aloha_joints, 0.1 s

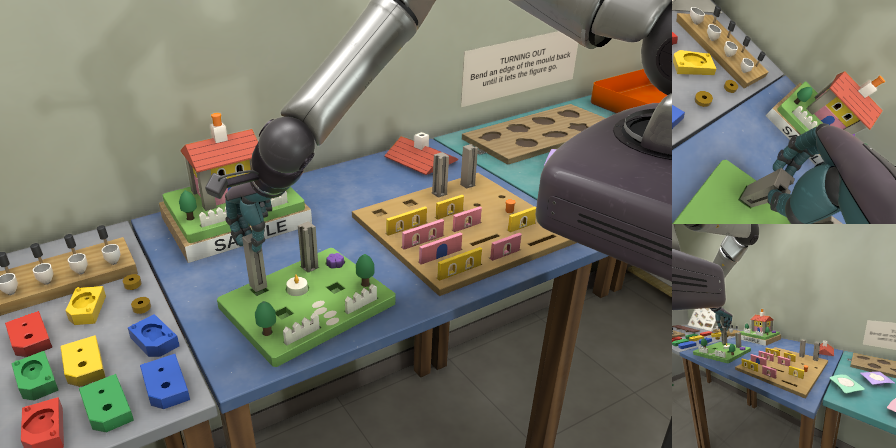R joints -1 77 49 88 61 -55 -69, 577 282 108, 1 0 -100, 100 -7 1, 18, tips 15 30 124, 24 63 125, 6 62 125, -10 43 57, -22 41 52. Torso joints 860. Base. Camera -181 748 671, 64 -56 -52, -67 -74 -4
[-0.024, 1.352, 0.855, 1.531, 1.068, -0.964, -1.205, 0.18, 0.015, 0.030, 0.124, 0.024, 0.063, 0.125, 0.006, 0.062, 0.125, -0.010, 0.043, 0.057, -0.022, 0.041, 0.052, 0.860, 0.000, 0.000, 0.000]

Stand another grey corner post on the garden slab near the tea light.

[-0.010, 1.354, 0.844, 1.548, 1.025, -0.926, -1.206, 0.03, 0.016, 0.037, 0.123, 0.023, 0.061, 0.125, 0.006, 0.058, 0.124, -0.010, 0.043, 0.057, -0.022, 0.041, 0.052, 0.860, 0.000, 0.000, 0.000]
